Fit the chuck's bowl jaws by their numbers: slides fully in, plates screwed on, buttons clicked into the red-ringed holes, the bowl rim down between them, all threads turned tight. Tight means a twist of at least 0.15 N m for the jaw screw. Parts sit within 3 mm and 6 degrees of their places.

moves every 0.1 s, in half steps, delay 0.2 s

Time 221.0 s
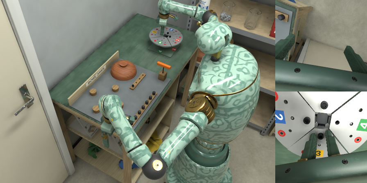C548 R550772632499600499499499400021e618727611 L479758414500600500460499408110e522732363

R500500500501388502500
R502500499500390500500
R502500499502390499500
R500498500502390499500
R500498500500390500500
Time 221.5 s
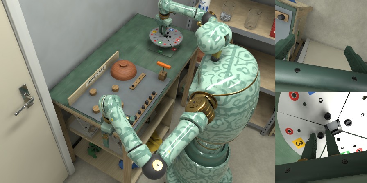C548 R550772632499600500578501437021e618729611 L479758414500600500460499408110e522732363

R502500499500390500500
R502500499500388500500
R500498500500388500500
R500500500500390500500
R500500500500390500500
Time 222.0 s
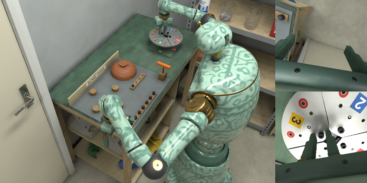C548 R550772632499600500595501531021e617732610 L479758414500600500460499408110e522732363

R502500499500390500500e499506498
R502498499500390500500
R500498500501392502500
R500500500501408502500
R501500502500432500500
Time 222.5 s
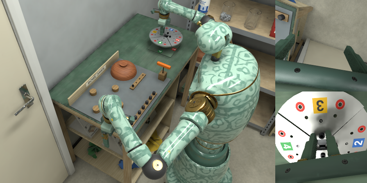C548 R550772632499600500517500598021e616735610 L479758414500600500460499408110e522732363

R503498500500462500500
R502498499
hold
hold
R500500500500524500479
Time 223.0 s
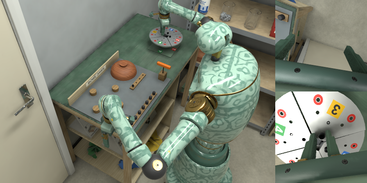C548 R550772632499600500485500599021e616737610 L479758414500600500460499408110e522732363

R500500500500552500500
R502500499500580500500
R502500499500600500500
R502500499500608500500
R502498499500610500500
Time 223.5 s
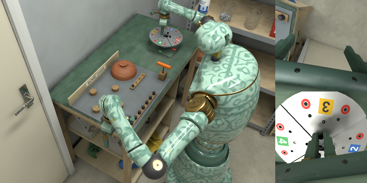C548 R550772632499600500527500596012e616735610 L479758414500600500460499408110e522732363

R502498499500610500500
R502498499498612501500
R502498499498612501500
R499498498500610500500
R499498498500610500500
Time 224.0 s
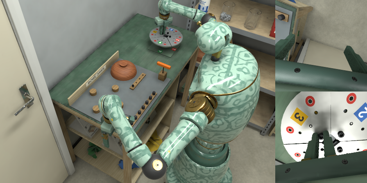C548 R550772632499600500598501521012e618731611 L479758414500600499460499408110e522732363

R499498498498610501500
R500498497498610501500
R500498497498610501500
R499498498498612501500
R499498498498612501500
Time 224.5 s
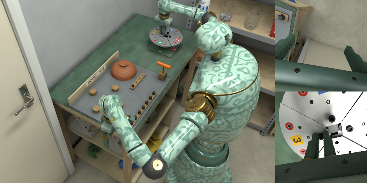C548 R550772632500600500571501430012e618728611 L479758414500600499460499408110e522732363

R499498498500610500500
R499498498501610502500
R499498498501610502500
R499498498498610501500
R500498500498612501500
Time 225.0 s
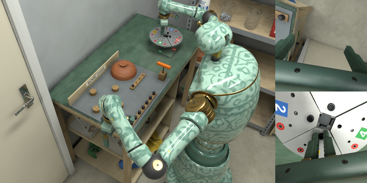C548 R550772632500600500490500401012e618727611 L479758414500600499460499408110e522732363

R500498500500612503500
R500498500501610502500
R500498500500610500500
R500498500498610501500
R500498500500610503500
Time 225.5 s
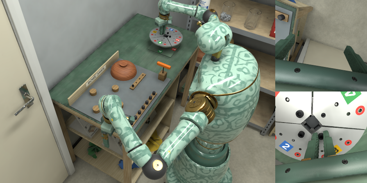C548 R550772632500600500411500454012e619725611 L479758414500600500460499408110e522732363

R500498500501612502500
R500498500500608500500
R500498500500590500500
R500498500501564502510
R500498500501514502500
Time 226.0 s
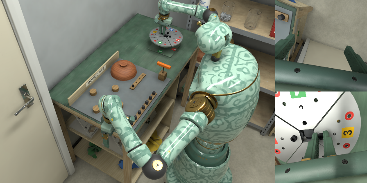C548 R550772632500600500412500548012e619723611 L479758414500600500460499408110e522732363

R502498499501466502500
R502500499500424500500
R502500499500400500500
R500498500500390500500
R501500502500390500500
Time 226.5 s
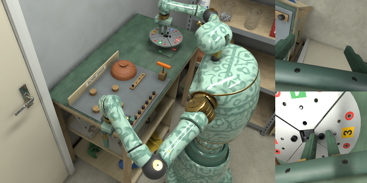C548 R550772632499600500402499522022e619724611 L479758414500600500460499408110e522732363

R500500500500390500500e500500500
R502500499500390500500
R502498499500390500500
R502500499500388500500
R500498500502388499500
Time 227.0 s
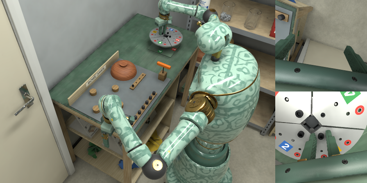C548 R550772632499600500422499438022e619724611 L479759414500600500460499408110e522732363

R500498500502390499500
R500498500500390500500
R500500500500390500500
R502500499500390500500
R502500499500388500500
